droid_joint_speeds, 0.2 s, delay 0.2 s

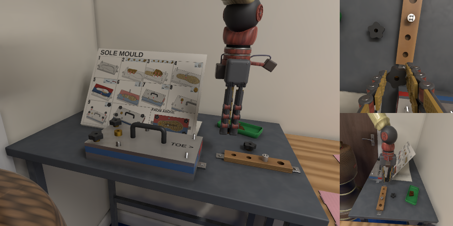R joints 30 24 32 82 0 42 -124, 566 -304 96, 1 -1 -100, -100 -9 -1, 33. Torso joints 246. Camera 17 -252 320, 92 19 -35, 21 -98 3

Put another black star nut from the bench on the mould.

[-0.18, -0.19, 0.08, 0.23, -0.01, -0.11, -1.12, 0.82, 0.000]
